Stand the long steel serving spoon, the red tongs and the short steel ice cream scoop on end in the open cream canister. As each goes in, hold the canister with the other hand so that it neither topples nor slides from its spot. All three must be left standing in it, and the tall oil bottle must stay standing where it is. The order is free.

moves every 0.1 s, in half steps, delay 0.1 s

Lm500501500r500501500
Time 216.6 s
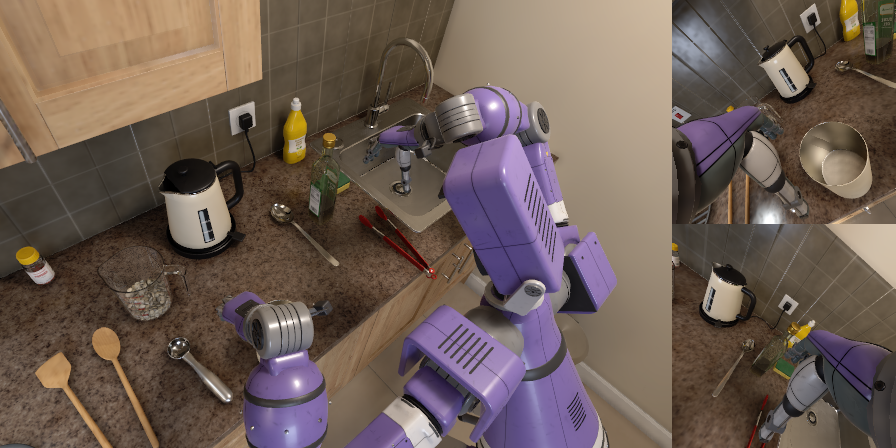C549 R542651419500600500433500574096t515488623i521606624m504606625r487607622e616630441 L478683337500600500567500426096t515512623i521394624m504394625r487393622e508685266

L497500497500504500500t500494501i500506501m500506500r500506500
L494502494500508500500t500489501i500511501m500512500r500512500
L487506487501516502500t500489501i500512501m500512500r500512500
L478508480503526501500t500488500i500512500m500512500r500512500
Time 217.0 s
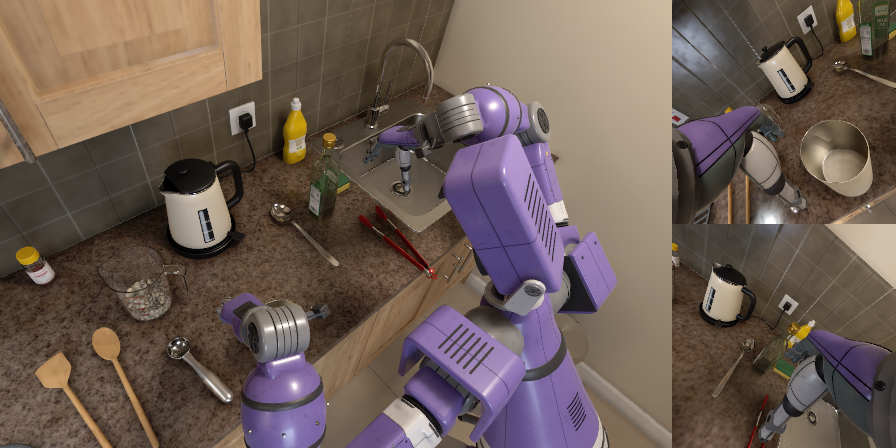C549 R542651419500600500433500574096t515488623i521606624m504606625r487607622e616630441 L477683336500600500564500423086t515504624i521403626m504402625r488402622e508686266

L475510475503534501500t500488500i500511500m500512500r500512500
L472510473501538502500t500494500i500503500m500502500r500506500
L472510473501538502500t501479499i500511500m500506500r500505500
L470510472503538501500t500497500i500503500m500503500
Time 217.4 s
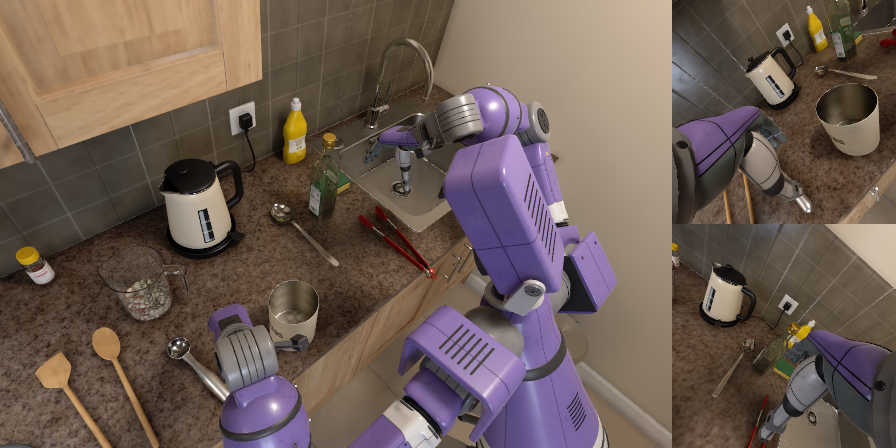C549 R542651419500600500433500574096t515488623i521606624m504606625r487607622e617630441 L472685331499600502543502410064t515492624i521413626m504412625r488414622e509691266

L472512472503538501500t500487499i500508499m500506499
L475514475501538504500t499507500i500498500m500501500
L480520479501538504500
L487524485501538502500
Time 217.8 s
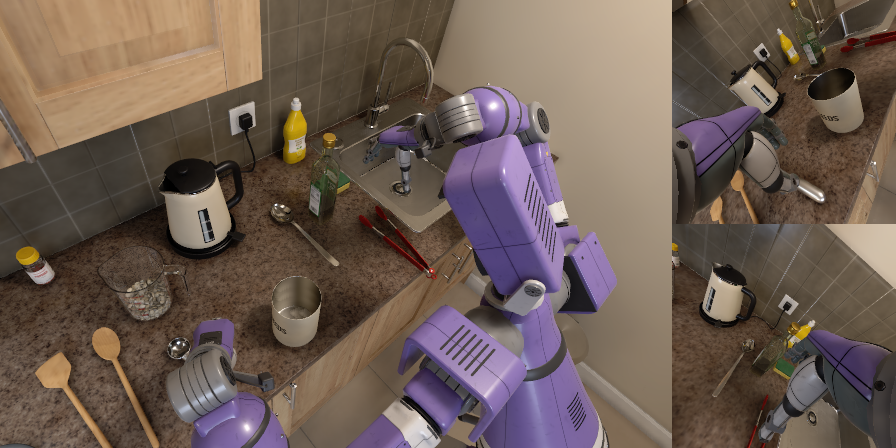C549 R542651419500600500433500574096t515488623i521606624m504606625r487607622e617630441 L466688325498600504516504401051t515484624i521419625m504417625r488416622e509692266

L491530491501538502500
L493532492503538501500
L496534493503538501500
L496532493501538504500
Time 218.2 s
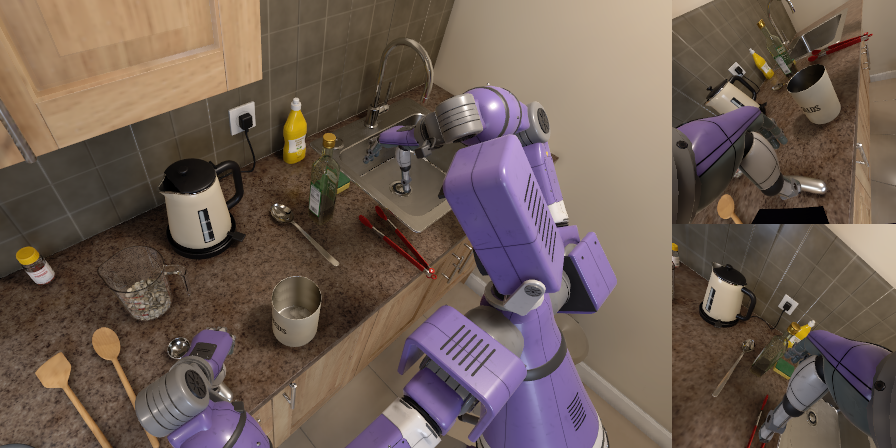C549 R542651419500600500433500574096t515488623i521606624m504606625r487607622e617630441 L465695323498600506488506401058t515490624i521417626m504416625r488416622e508692267

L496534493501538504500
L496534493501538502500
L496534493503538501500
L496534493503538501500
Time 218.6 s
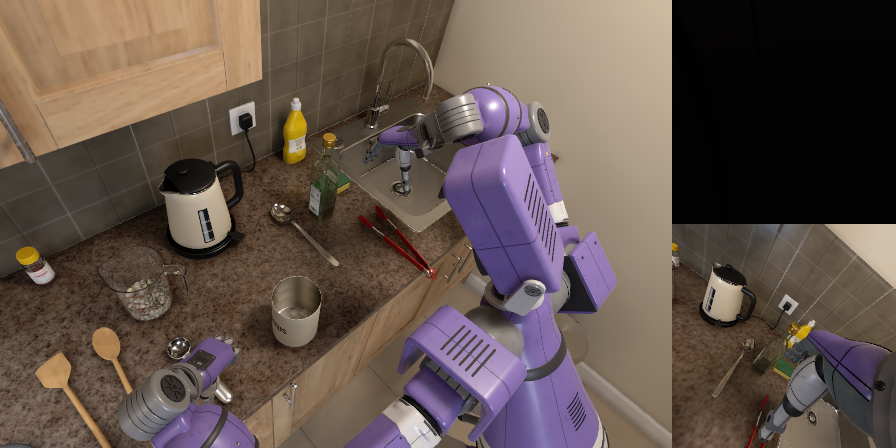C549 R542651419500600500433500574096t515488623i521606624m504606625r487607622e617630441 L464702322498600508460506408058t515490624i521417626m504416625r488416622e508690267

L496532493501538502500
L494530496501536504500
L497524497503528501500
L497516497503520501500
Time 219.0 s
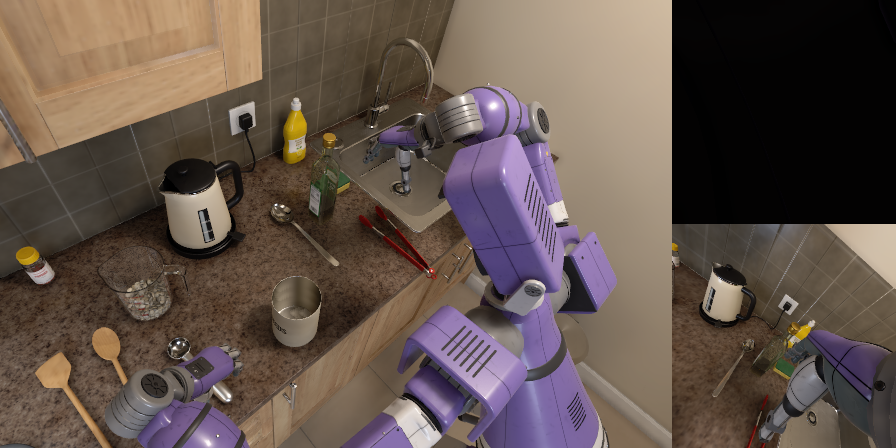C549 R542651419500600500433500574096t515488623i521606624m504606625r487607622e616630441 L463708321499600509437507422058t515490624i521417626m504416625r488416622e506685268

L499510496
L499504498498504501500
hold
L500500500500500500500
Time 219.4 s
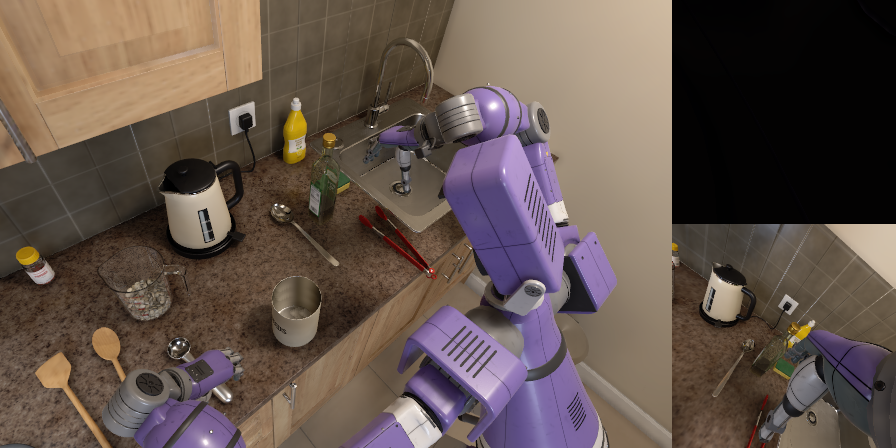C549 R542651419500600500433500574096t515488623i521606624m504606625r487607622e616630441 L463710320500600510432507427058t515490624i521417626m504416625r488416622e505682268

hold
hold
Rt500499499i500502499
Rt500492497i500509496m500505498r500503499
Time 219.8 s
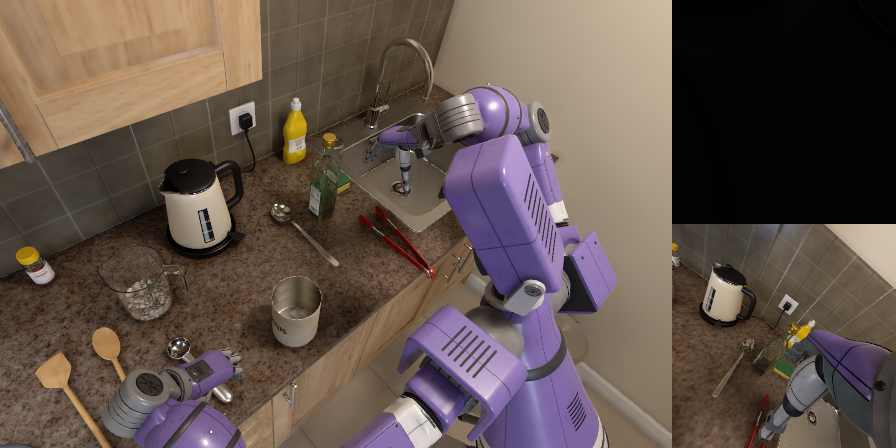C549 R542651419500600500433500574096t515488623i521606624m504606625r487607622e616630441 L463710320500600510432507427058t515490624i521417626m504416625r488416622e505682268

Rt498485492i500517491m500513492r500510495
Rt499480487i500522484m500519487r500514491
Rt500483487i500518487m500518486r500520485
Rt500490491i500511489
